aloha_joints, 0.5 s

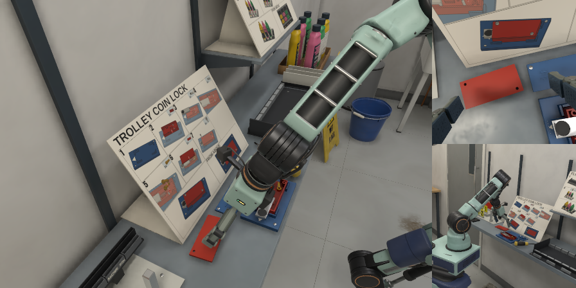R joints 29 48 52 101 102 -47 81, 644 33 55, 41 -15 -90, -31 -95 1, 138. Torso joints 305. Camera 585 472 615, 11 -78 -61, -99 -12 -3
[0.501, 0.832, 0.909, 1.761, 1.788, -0.815, 1.409, 1.00, 0.305]

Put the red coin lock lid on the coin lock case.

[0.467, 0.927, 0.919, 1.666, 1.769, -0.815, 1.317, 1.00, 0.305]
